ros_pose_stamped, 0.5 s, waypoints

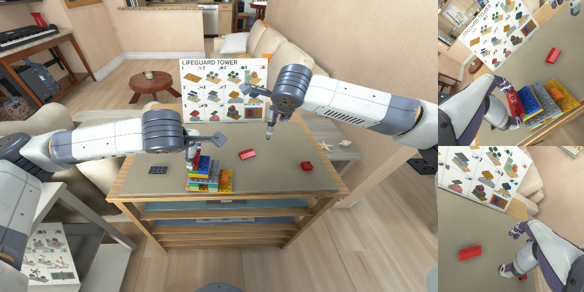R 576 -177 165, 0 0 -100, 94 -34 0, 70, tips 15 4 125, 23 90 125, 6 89 125, -10 41 66, -21 39 59. L 469 80 131, 2 1 -100, -100 9 -2, 60, tips 15 -10 125, 24 -85 126, 7 -84 125, -10 -42 57, -22 -41 52. Base. Head 0 45. Camera 131 0 520, 71 0 -71, 0 -100 0
right_pose: {position: {x: 0.5759, y: -0.1769, z: 0.1647}, orientation: {x: 0.819, y: 0.574, z: 0.000, w: 0.001}}
right_gripper: {position: 0.0701}
right_thumb: {thumb_x: 0.0150, thumb_y: 0.0043, thumb_z: 0.1248}
right_index: {index_x: 0.0235, index_y: 0.0895, index_z: 0.1254}
right_middle: {middle_x: 0.0064, middle_y: 0.0893, middle_z: 0.1251}
right_ring: {ring_x: -0.0101, ring_y: 0.0407, ring_z: 0.0655}
right_little: {little_x: -0.0213, little_y: 0.0394, little_z: 0.0592}
left_pose: {position: {x: 0.4686, y: 0.0797, z: 0.1310}, orientation: {x: -0.676, y: 0.737, z: -0.003, w: 0.009}}
left_gripper: {position: 0.0600}
left_thumb: {thumb_x: 0.0150, thumb_y: -0.0095, thumb_z: 0.1245}
left_index: {index_x: 0.0237, index_y: -0.0846, index_z: 0.1255}
left_middle: {middle_x: 0.0065, middle_y: -0.0845, middle_z: 0.1254}
left_ring: {ring_x: -0.0097, ring_y: -0.0423, ring_z: 0.0574}
left_little: {little_x: -0.0217, little_y: -0.0409, little_z: 0.0523}
base: {forward: 0.0000, left: 0.0000, turn_left: 0.000}
head: {pan: 0.001, tilt: 0.785}

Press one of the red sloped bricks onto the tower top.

right_pose: {position: {x: 0.5757, y: -0.1768, z: 0.1649}, orientation: {x: 0.819, y: 0.574, z: 0.000, w: 0.001}}
right_gripper: {position: 0.0698}
right_thumb: {thumb_x: 0.0153, thumb_y: 0.0049, thumb_z: 0.1248}
right_index: {index_x: 0.0235, index_y: 0.0894, index_z: 0.1254}
right_middle: {middle_x: 0.0064, middle_y: 0.0891, middle_z: 0.1251}
right_ring: {ring_x: -0.0103, ring_y: 0.0408, ring_z: 0.0651}
right_little: {little_x: -0.0216, little_y: 0.0393, little_z: 0.0586}
left_pose: {position: {x: 0.4685, y: 0.0799, z: 0.1271}, orientation: {x: -0.676, y: 0.737, z: -0.003, w: 0.009}}
left_gripper: {position: 0.0452}
left_thumb: {thumb_x: 0.0159, thumb_y: -0.0174, thumb_z: 0.1240}
left_index: {index_x: 0.0230, index_y: -0.0815, index_z: 0.1255}
left_middle: {middle_x: 0.0065, middle_y: -0.0807, middle_z: 0.1251}
left_ring: {ring_x: -0.0098, ring_y: -0.0417, ring_z: 0.0576}
left_little: {little_x: -0.0213, little_y: -0.0408, little_z: 0.0528}
base: {forward: 0.0001, left: -0.0001, turn_left: 0.000}
